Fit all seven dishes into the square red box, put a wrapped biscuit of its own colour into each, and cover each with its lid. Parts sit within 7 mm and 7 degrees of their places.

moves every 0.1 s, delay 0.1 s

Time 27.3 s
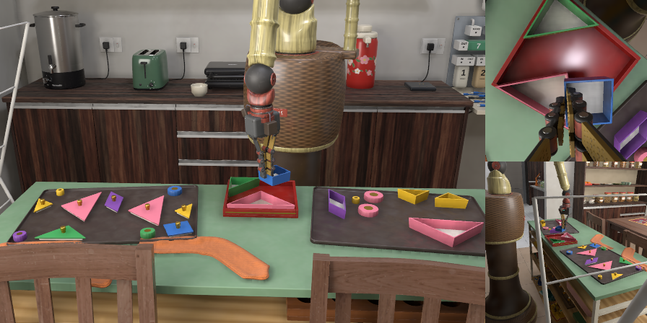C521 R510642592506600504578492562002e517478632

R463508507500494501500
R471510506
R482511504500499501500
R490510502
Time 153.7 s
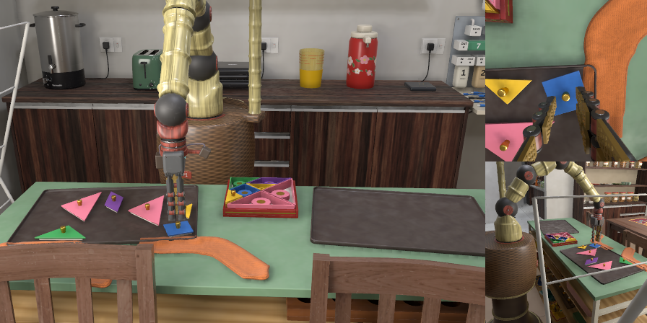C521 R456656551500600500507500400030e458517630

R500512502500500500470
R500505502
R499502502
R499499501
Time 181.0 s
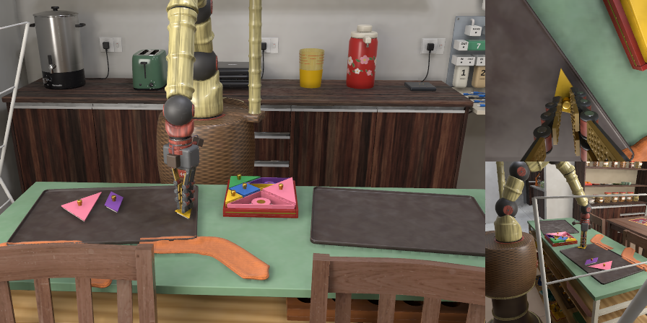C521 R457661578500600500587500451011e458508642

hold
hold
R499485502
R501471502500498500500
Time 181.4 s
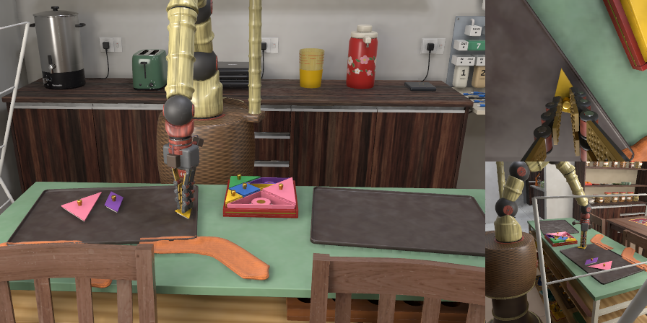C521 R457660579500600500587500451011e458507643

R510458506500489500500
R521456513500479500500
R534463519500469500500
R542475522500463500500
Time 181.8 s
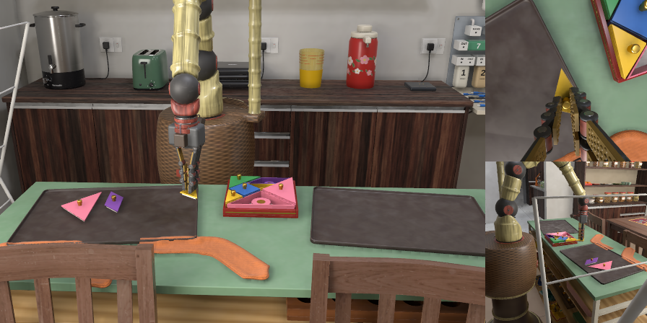C521 R465643583500600499597500476011e463497655

R546486524501460500500
R547491525501459499500
R547495526501459499500
R548498527500459499500
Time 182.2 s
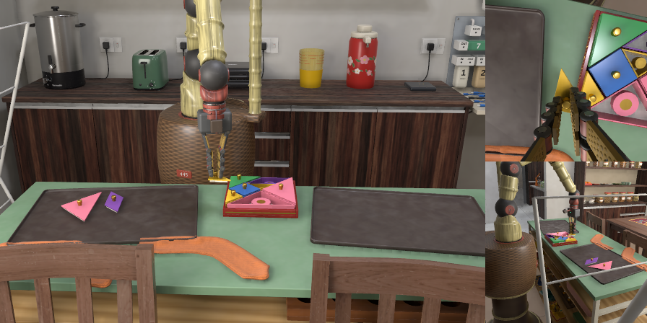C521 R483639592500600499596501527011e469493661

R548500527500459499500
R548503527501460499500
R544505524501466499500
R539509522500474499500
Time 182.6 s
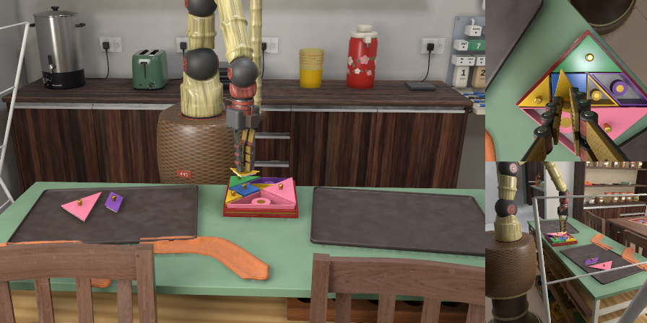C521 R505641603499600500563501578011e479492667

R530513517500485499500
R520517512500494499500
R510516506
R503513504
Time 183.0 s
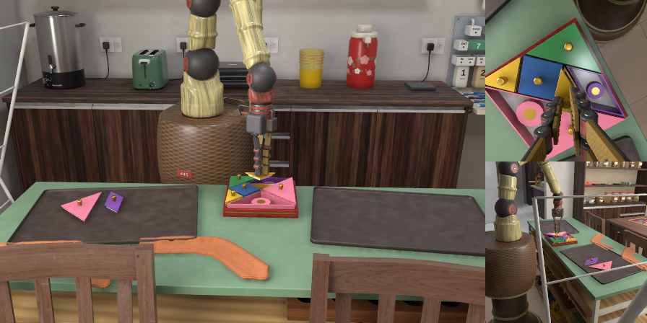C521 R514646608500600500551500586011e484494667

R500506502500500499500
R499501501
hold
hold
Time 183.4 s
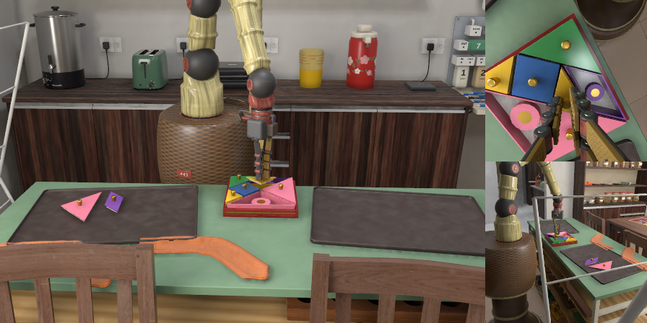C521 R514649608501600500551500586011e486496664

R499503502500501500500
R498507502500502500500
R499508501
R501506499
